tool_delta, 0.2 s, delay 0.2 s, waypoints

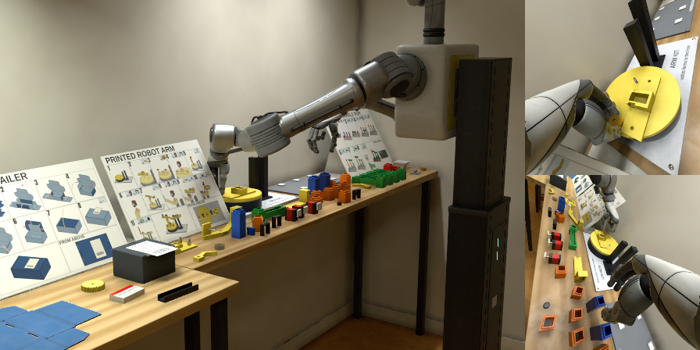R 228 412 2550, 0 100 0, -97 0 -22, 43, tips 14 21 134, 26 80 135, 7 80 135, -11 43 71. L -146 517 2324, -1 100 0, 26 0 -97, 19, tips 16 -34 134, 25 -70 135, 7 -69 135, -11 -46 62. Base. Camera 604, 0 20 98, 100 0 0

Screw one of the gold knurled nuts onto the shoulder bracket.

R500499500500500499501t500500500i500500500m500501500r500500500 L500500500500500496501t500501500i500499500m500499500r500500500 B500501500
